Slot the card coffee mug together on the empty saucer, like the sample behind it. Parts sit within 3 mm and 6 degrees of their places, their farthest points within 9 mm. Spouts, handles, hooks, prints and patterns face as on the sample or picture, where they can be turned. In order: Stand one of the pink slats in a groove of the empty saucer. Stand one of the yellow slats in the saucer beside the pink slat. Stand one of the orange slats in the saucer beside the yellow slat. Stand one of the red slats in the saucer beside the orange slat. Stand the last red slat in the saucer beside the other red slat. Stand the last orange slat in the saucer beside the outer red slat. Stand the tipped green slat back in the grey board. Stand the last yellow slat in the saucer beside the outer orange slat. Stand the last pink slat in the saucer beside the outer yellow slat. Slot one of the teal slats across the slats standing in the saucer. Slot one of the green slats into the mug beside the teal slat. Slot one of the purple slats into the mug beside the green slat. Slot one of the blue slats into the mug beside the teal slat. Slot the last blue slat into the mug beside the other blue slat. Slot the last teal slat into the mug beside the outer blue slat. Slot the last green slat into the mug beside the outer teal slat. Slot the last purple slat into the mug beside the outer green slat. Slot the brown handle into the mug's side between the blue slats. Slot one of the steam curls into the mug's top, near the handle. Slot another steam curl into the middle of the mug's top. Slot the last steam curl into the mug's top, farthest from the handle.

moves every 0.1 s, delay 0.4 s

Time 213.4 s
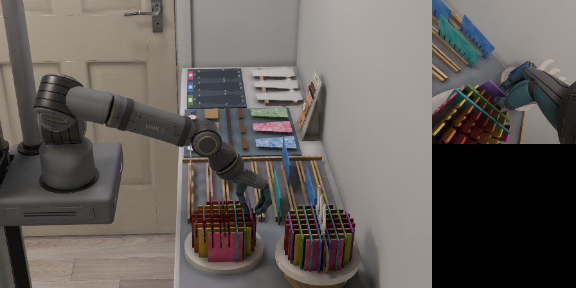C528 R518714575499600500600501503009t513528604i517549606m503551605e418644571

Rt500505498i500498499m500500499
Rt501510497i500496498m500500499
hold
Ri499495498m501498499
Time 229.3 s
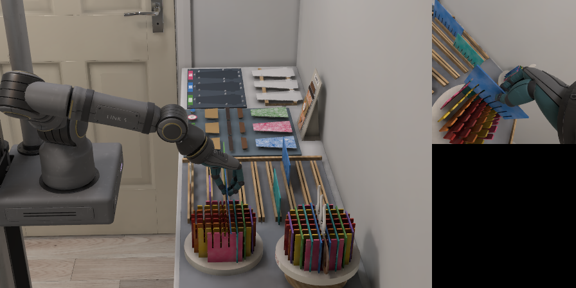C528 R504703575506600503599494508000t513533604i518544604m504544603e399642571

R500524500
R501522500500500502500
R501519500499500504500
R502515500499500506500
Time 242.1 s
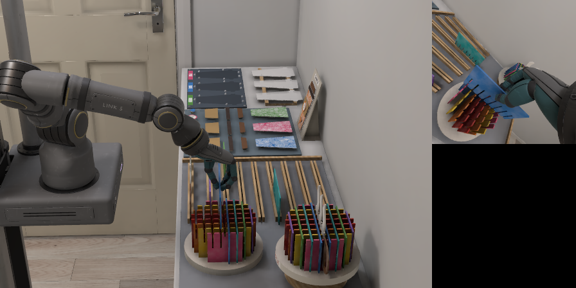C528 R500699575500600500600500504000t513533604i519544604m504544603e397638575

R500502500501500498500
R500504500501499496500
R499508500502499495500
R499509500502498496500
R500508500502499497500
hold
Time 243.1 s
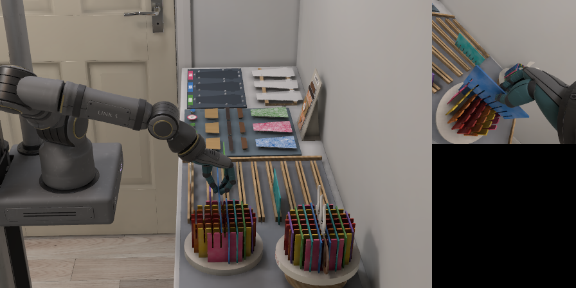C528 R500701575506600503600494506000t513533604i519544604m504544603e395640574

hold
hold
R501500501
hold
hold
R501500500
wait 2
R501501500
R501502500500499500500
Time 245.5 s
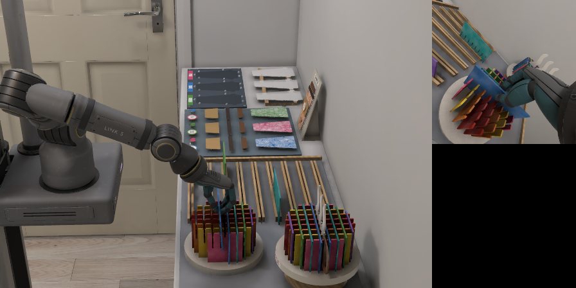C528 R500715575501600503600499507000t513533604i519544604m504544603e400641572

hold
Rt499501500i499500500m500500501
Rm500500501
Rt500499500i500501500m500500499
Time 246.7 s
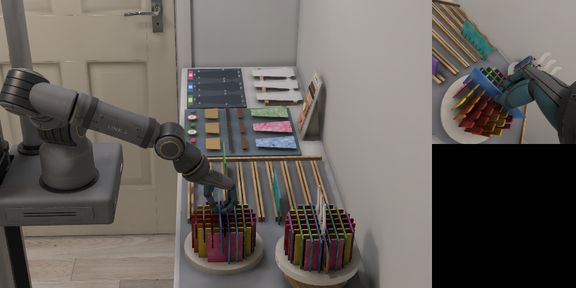C528 R500712575499600502600500506005t513530604i519547604m504547603e400641573

R501499500500501500500
Ri500501500
Rm500501500
hold
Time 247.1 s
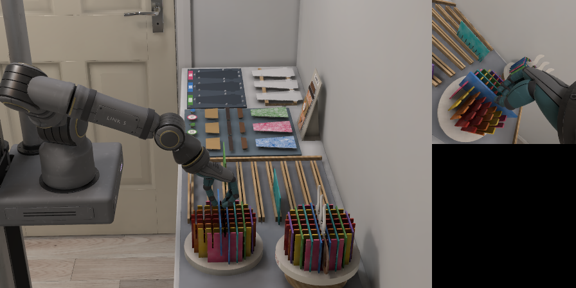C528 R500709574500600500600500504010t513528604i518551605m504551605e400639574

Rt500501500i500498500m500497500
Rt500504500i500496500m500495500
Ri500496500
Ri500495500m500495500
Rt499503500i500495500m500495500
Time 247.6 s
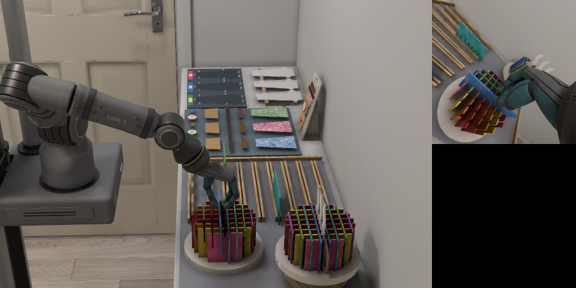C528 R500709574500600500600500503011t513528604i518551605m503551605e400639574

Rt499503500i500495500m500495500
Ri500496500
Rt500503501
R500501500t500504501
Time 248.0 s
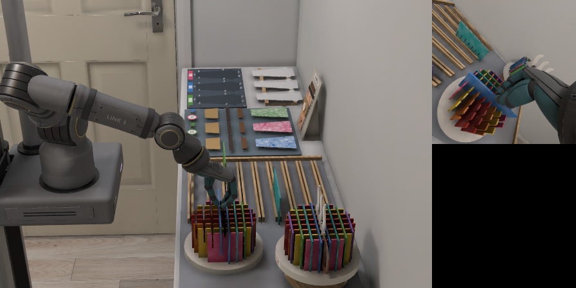C528 R500709574500600500600500503001t513532604i518546605m503545605e400639574

R500506500t500501499i500497499
R500512500t500502499i500498499
R500516501
R500518501t501503499
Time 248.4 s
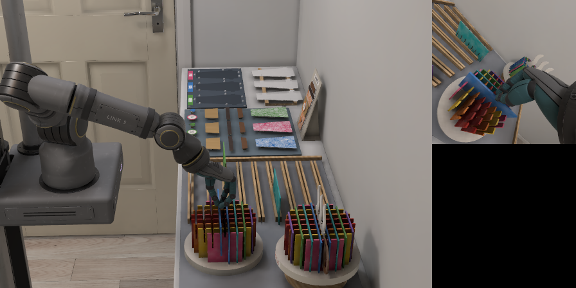C528 R500709574500600500600500503000t512534605i518543606m503542605e400639574

R500519501i499497499m500498500
R500518500i499496499m500496500
R500514500
Ri500496499
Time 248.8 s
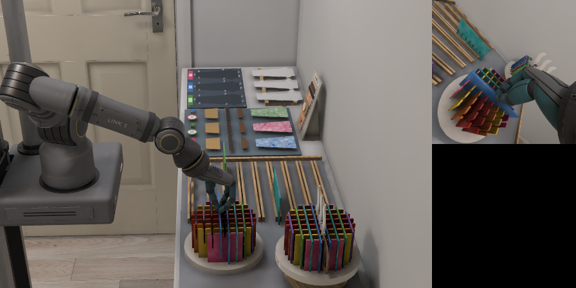C528 R500713574500600500600500503000t512534605i518543605m503542605e401639574

Rm500498499
hold
hold
R499499499t501502499i500499499m501500500
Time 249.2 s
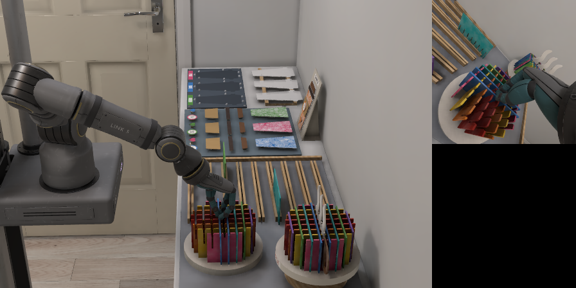C528 R500717574500600500600500503000t512534605i518541605m503540605e403639574

R499494499t500499500i500504501m500505501
R499490499t500495500i500505500m500507500
R500488500t500494500i500510501m500511500
R501491500i500511501
Ri500510501
Ri500504499m500502500
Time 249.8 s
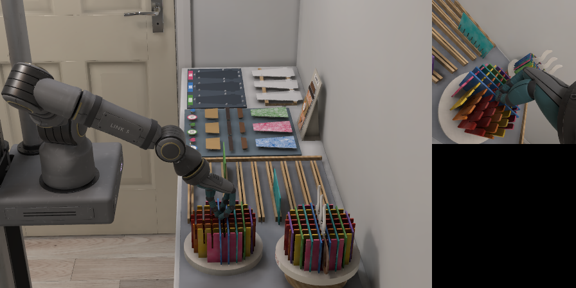C528 R500716574500600500600500503000t512532605i518541605m504542606e402639574

hold
hold
hold
R504494505
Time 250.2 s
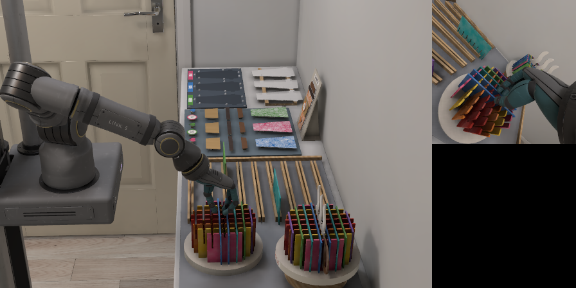C528 R500714574500600500600500503012t512527605i518552606m504552605e401639574

R509489511
R520487523
R530490534
R538495543e539487516
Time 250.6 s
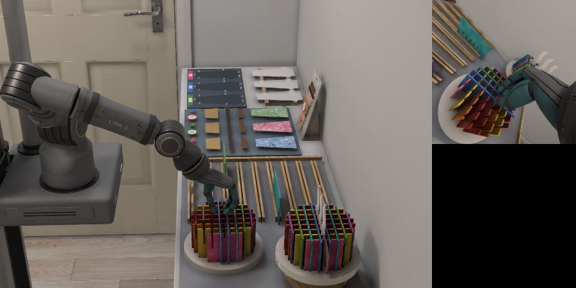C528 R501713575500600500600500503012t512527605i518551605m504552605e401638574

R542500548e545489518
R543505550e549492520
R543510551e551496522
R543514551e551500523
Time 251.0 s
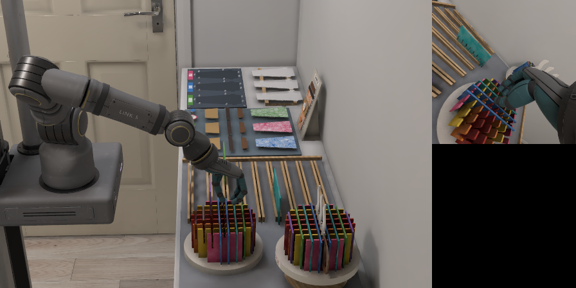C528 R508710583499600500600501503012t512527605i518551605m504552605e409635578

R542516550e550505524
R540517548e548508523
R537516544e543511521
R530513536e535511517
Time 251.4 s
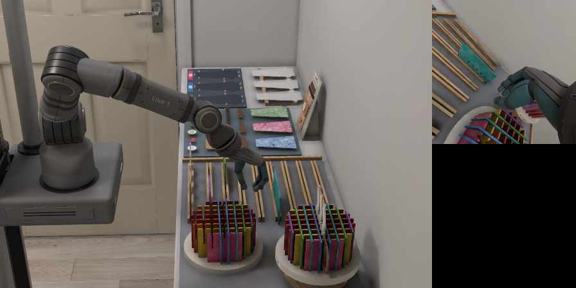C528 R523713601499600500600501503012t512527605i518551605m504552605e425633584

R522510527e525509513
R513506516e515506508
Re507503505
hold
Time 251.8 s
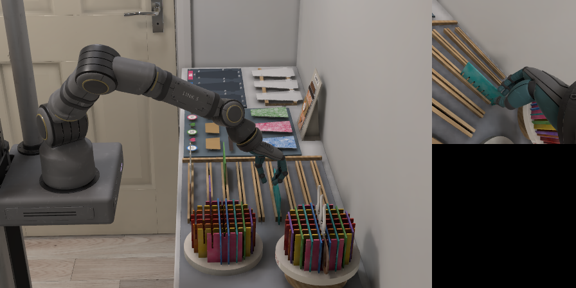C528 R533718613499600500600501503012t512527605i518551605m504552605e439637591

R501500501
hold
hold
R500508499
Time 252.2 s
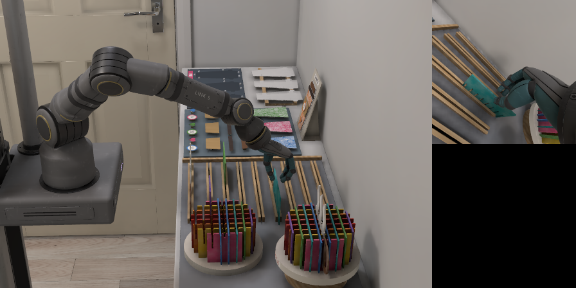C528 R536719617500600500600500503012t512527605i518551605m504552605e443638593

R500515499
R499521499
R499522500
R499516500
R500509500
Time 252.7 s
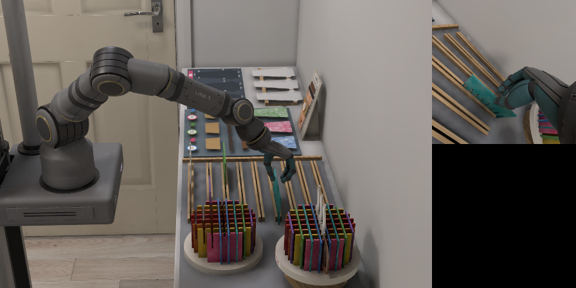C528 R536722617500600500600500503012t512527605i518551605m504552605e443639593

hold
hold
hold
Rt501508500i500493500m500494500
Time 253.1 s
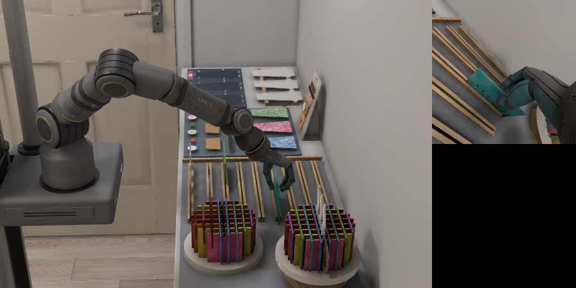C528 R536727617500600500600500503012t512527605i518551605m504552605e445640594

Rt501508499i500492499m500492498
hold
hold
Rt500504499i499496499m500497499
Rt501506498i499494498m500495499
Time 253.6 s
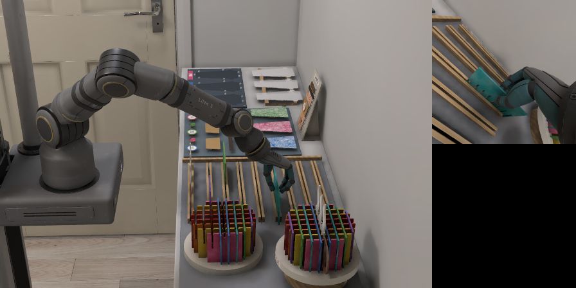C528 R536727617500600500600500503001t513532605i518546605m503546605e446640594

Rt501508498i499493498m500494499
Rt501510497i499493497m501494498
Rt501513496m501494497
Rt501515495i500495497m501495496
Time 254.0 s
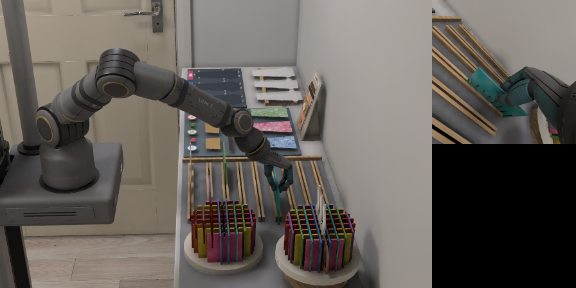C528 R536727617500600500600500503000t513532605i517544605m503545604e446640594

hold
hold
R500491500
R500481500
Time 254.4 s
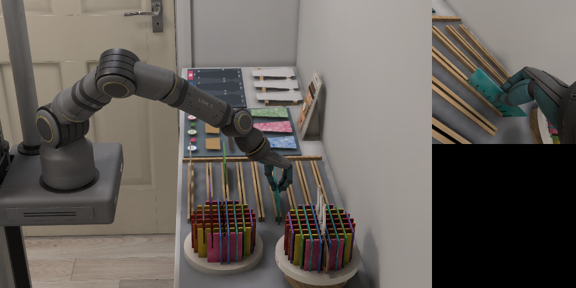C528 R536727617500600500600500503000t513533605i517544604m504544604e446640594

R500466499e487492494
R497455499e482489494
R489447497e472483494
R478445494e463477497
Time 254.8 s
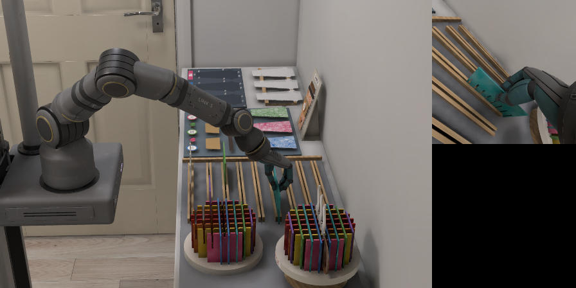C528 R536725617500600500600500503000t513534605i518545604m504545604e445639594

R465450488e453474497
R456459480e446476496
R453473468e445483491
R454485457
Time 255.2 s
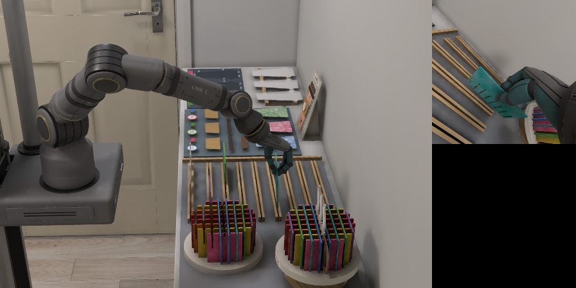C528 R532708616500600500600500503000t513534605i518545604m504544604e437634592

R457493449
R458498445500499500500
R459499444
R460500444
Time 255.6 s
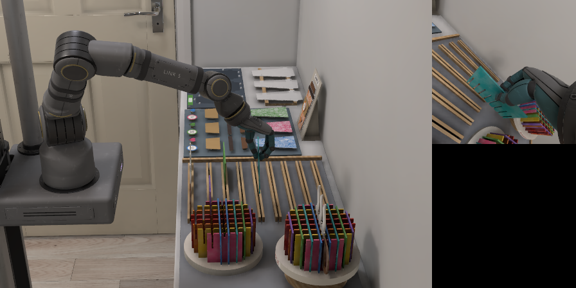C528 R518699606500600500600500503000t513534605i518545604m504544604e421628590

R462500446
R464500450
R471500459e467519484
R478500470
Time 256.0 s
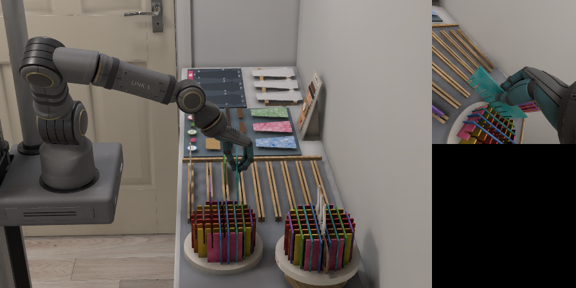C528 R505699589500600500600500504000t513534605i518545604m504544604e406631583

R487500482
hold
hold
hold
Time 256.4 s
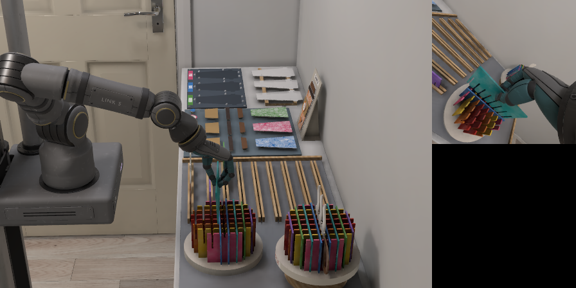C528 R497699577501600500600499504000t513534605i518545604m504544604e394636577

hold
R500502499501498499500
R500505499501496498500
R500508499502494498500
R500510500502494498500
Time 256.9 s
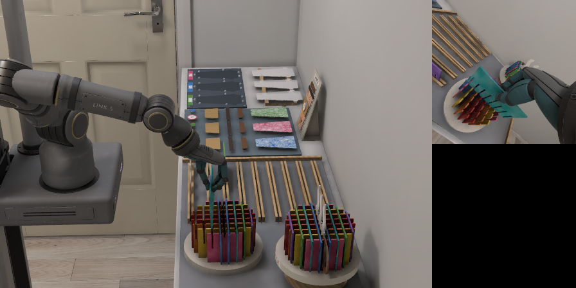C528 R495699575500600500600500504000t513534605i518545604m504544604e392638577

R500508500
hold
hold
hold
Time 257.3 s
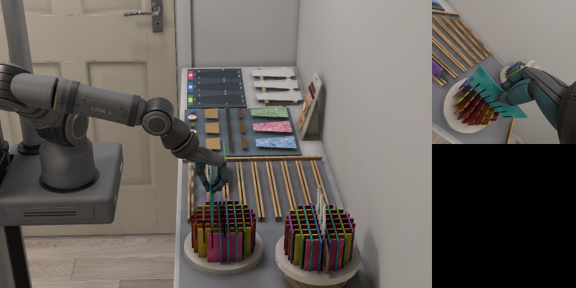C528 R495701574502600502600498509000t513534605i518545604m504544604e391641574

hold
hold
R500502501
R500506501
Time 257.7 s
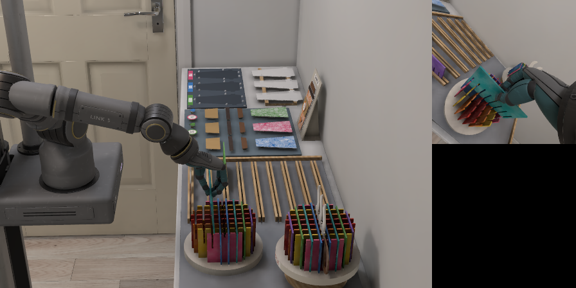C528 R495702574503600502599497511000t513534605i518545604m504544604e391642573

R500510501
R501515500
R501519500
R501522500
R501523500
R501522500500500501500
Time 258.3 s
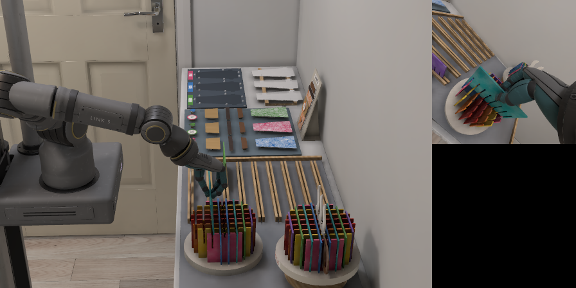C528 R495704575503600502599497511000t513534605i518545604m504544604e392642573

R501520500499500503500
R502516500499500505500
R502512500500500506500
Rt499501499i500498500m499500500
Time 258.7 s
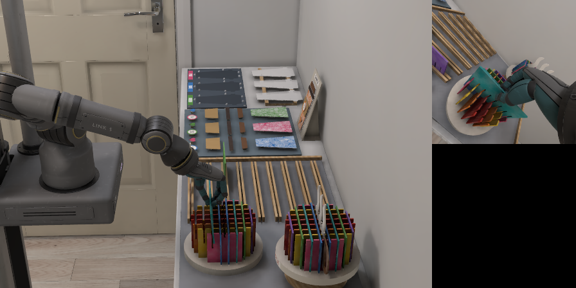C528 R495711575503600502599497511000t513534605i518545604m504544604e393643572

R501506500500500503500t498502499m498500501
R501503500t498503498i500496500
Rt499506497i500495499m498499500
Rt500508497i499494498m500498500
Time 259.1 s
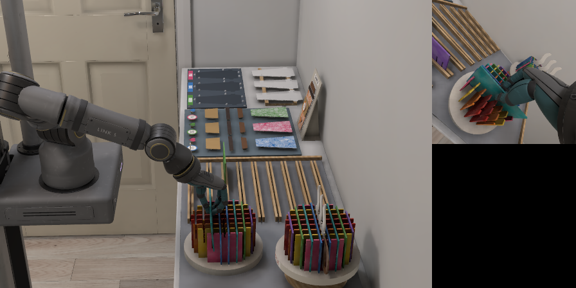C528 R495715574498600502599502511000t513534605i518545604m504544604e397642571

Rt500510496i499494497m501497499
Rt500508497i499497498
Rt500503499i500499499m500500499
Rt500499500i501501501m499501500
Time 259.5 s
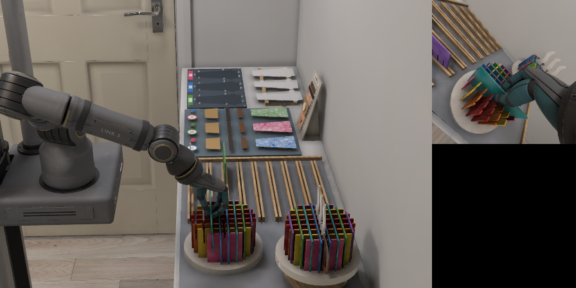C528 R495716574497600502599503511000t512533604i517545605m503544605e398642571

Rt500498500i501501501m499502500
R500499500t500498500i500502500m499502500
R500491500t500497500i500502500m499503500
R500483500t500496500i500504500m499504500
R501480499500502499500t500498500i500505500m500504500
R501481498499504498500t500498501m501504501
R500487498499506497500
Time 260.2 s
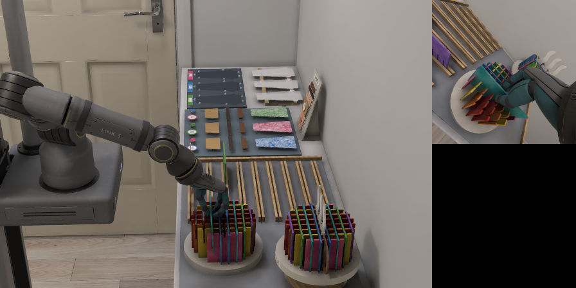C528 R495716574496600502599503511004t512530604i518547605m501547604e397642571

R500491498499506497500m502501501
hold
Rt501500500m501500500
hold
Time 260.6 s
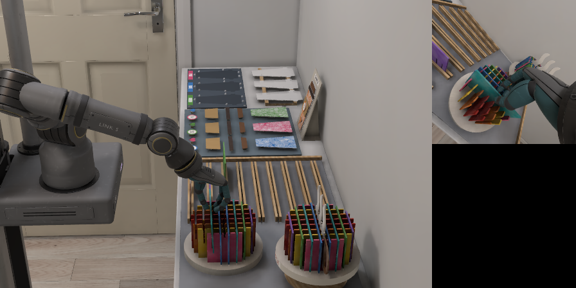C528 R495710574498600501600502508011t512528604i518551605m502551605e395640574

hold
Rt500504500i500497500m500497500
Rt500506500i500494500m500495500
Rt500506500m500495500
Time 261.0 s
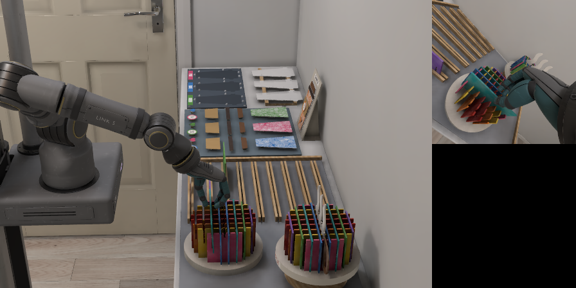C528 R495709574500600501600500504012t513527605i518552605m503552605e395638575

Rt500506500i500494500m500494500
Rt500505500i500494500m500494500
Rt500502499i500498499m500499499
R501501500t500503499i500497499m500499499
R501504500t500503499m500499499
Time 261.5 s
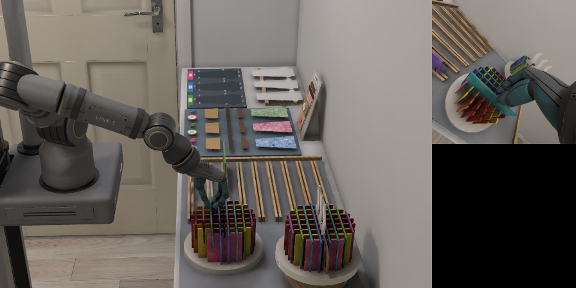C528 R495709574500600501600500504002t513532605i518547606m503547606e395638575

R501509500
R501512500m500499500
R500515500i499497499e503503497
R500518500e504503497
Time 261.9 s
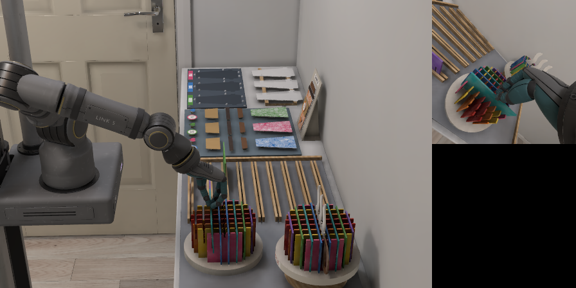C528 R495709573500600501600500504000t513535605i518544605m503544605e395638575

R500518500e505503497
R500517500e505501498
R500515500e505501498
Re504501499
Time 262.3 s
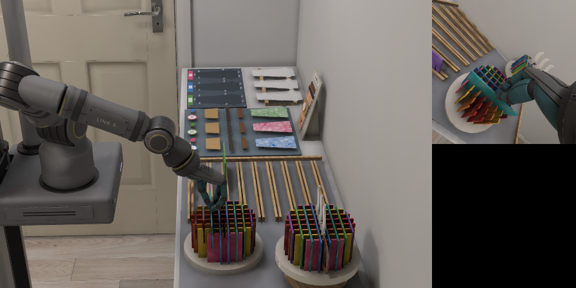C528 R495712573500600501600500504000t512536605i518544606m503543605e396639575

R500507500
hold
hold
hold
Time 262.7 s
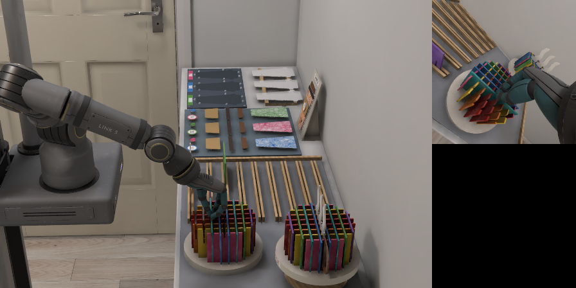C528 R495717573500600501600500504000t512536605i518544606m503543605e397639574

R501497500t501501500i500498500
R501490500t501497500i500502500m500503500
R501484500500501500500t501492500i500506500m500507500
R500481500t500492500i500508500m500508500
R500486500i500509500
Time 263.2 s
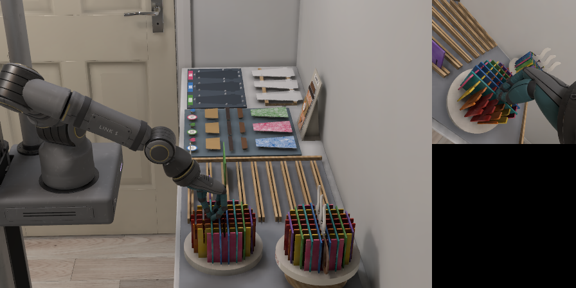C528 R495717574500600501600500504000t512536605i518544606m503543605e397639574

Ri500504499
hold
hold
R501499500
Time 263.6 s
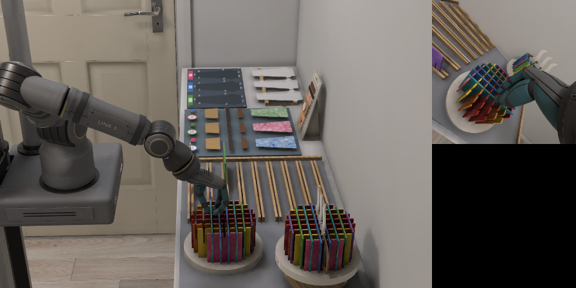C528 R495712573500600500600500503009t512529605i518551606m503550605e396638575

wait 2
B495493500
B488482500
B479469500
B472459499
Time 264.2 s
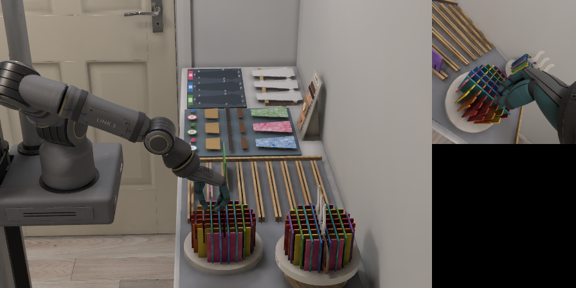C528 R495711573500600500600500503011t512527605i518551605m503551605e395638575

B468453499
B467451500
B468452500
B471457500
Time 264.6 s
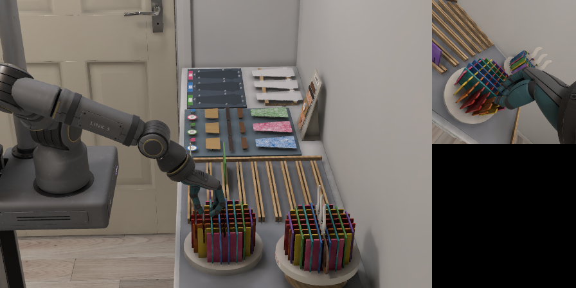C528 R488711562500600500600500503011t512527605i518551605m503551605e388638564

B477467499
B485479500
R502500503
hold
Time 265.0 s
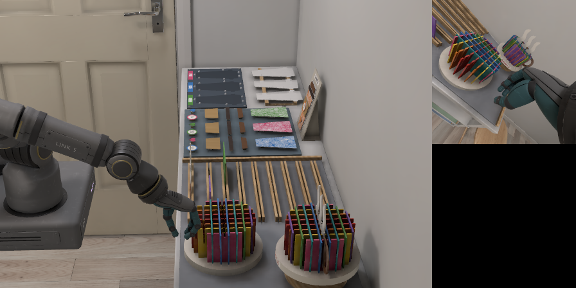C528 R475711541500600501600500503011t512527605i518551605m503551605e375638544

hold
hold
hold
hold
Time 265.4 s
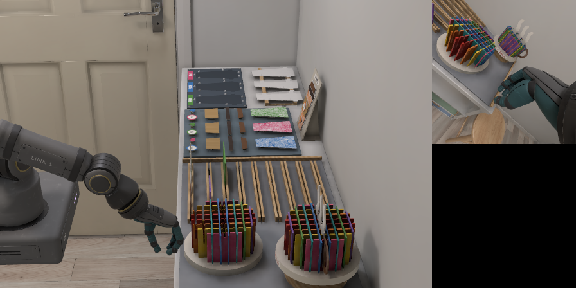C528 R471711536500600501600500503011t512527605i518551605m503551605e372638538

R501500502
R503499511
R507498523
R512497540
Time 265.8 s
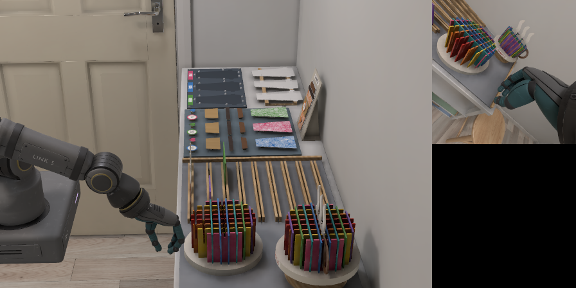C528 R471711536500600500600500503011t512527605i518551605m503551605e372638538

R516497553
R518497563
R519498568
R519499571
